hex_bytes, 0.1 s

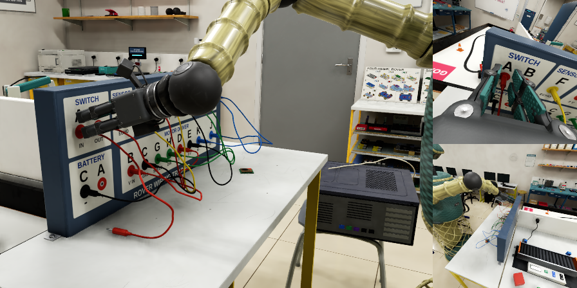R -229 154 748, -85 33 42, 44 0 90, 24. Camera 1233, 0 25 97, 100 -1 0

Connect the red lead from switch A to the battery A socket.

7F28007D0800800800C81
